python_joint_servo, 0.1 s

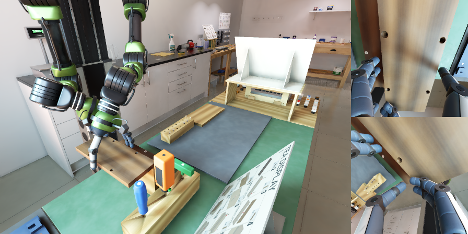R joints 32 -17 125 62 -101 114, 361 -228 166, 8 36 -93, -57 -75 -34, 10, tips 0 -15 145, 12 9 143, -12 14 147. L joints -48 34 65 27 -69 136, 472 -286 153, 0 0 -100, 1 -100 0, 124, tips 0 71 145, 12 -70 147, -12 -70 147. Torso joints 727. Base. Camera 932 -539 534, -55 70 -46, 79 61 -1
right.servo_j([0.560, -0.296, 2.184, 1.085, -1.766, 1.994])
right.gripper.move(0.010)
right.move_thumb(0.000, -0.015, 0.145)
right.move_index(0.012, 0.009, 0.143)
right.move_middle(-0.012, 0.014, 0.147)
left.servo_j([-0.840, 0.596, 1.134, 0.471, -1.205, 2.370])
left.gripper.move(0.124)
left.move_thumb(0.000, 0.071, 0.145)
left.move_index(0.012, -0.070, 0.147)
left.move_middle(-0.012, -0.070, 0.147)
torso.move(0.727)
base.move(0.000, 0.000, 0.000)

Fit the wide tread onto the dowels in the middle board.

right.servo_j([0.556, -0.290, 2.150, 1.080, -1.769, 1.987])
right.gripper.move(0.035)
right.move_thumb(0.000, -0.016, 0.145)
right.move_index(0.012, 0.047, 0.152)
right.move_middle(-0.012, 0.026, 0.149)
left.servo_j([-0.838, 0.600, 1.161, 0.466, -1.235, 2.384])
torso.move(0.726)
